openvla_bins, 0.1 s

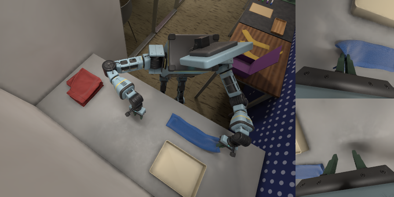R -71 132 1008, 1 59 81, -85 -42 31, 46. L 525 351 989, -24 50 83, -82 -56 10, 5. Base. Camera 1907, 4 -43 -90

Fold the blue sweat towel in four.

128 128 128 128 128 128 106 126 123 124 126 129 128 11 128 128 128
